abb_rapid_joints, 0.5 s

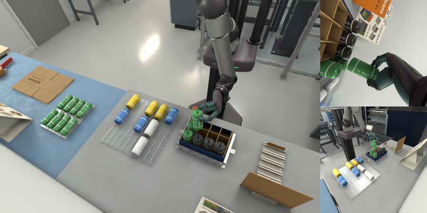R joints 11 45 27 132 24 -84 -95, 541 -17 210, 60 -76 -26, 80 59 13, 41, tips 15 19 124, 23 75 126, 6 75 125, -10 42 56, -22 42 51. Torso joints 755. Base. Camera 1073 85 955, -55 -31 -78, -37 92 -11
MoveAbsJ [11.1,44.9,26.5,131.8,24.1,-84.1,-94.6], vmax, fine, tool0;
g_MoveTo 40.8;
Set_thumb [14.9,19.5,124.4];
Set_index [23.2,75.0,125.6];
Set_middle [5.9,75.5,125.1];
Set_ring [-10.5,42.5,56.0];
Set_little [-22.2,42.3,50.8];
Set_torso [755.4];
Set_base [0.0,0.0,0.0];

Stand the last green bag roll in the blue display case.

MoveAbsJ [7.0,45.4,24.7,132.2,21.7,-82.2,-101.0], vmax, fine, tool0;
g_MoveTo 26.1;
Set_thumb [18.0,54.1,113.5];
Set_index [21.6,56.7,121.5];
Set_middle [5.4,58.1,119.4];
Set_ring [-10.7,42.7,55.9];
Set_little [-21.8,42.2,50.7];
Set_base [0.0,0.2,0.0];
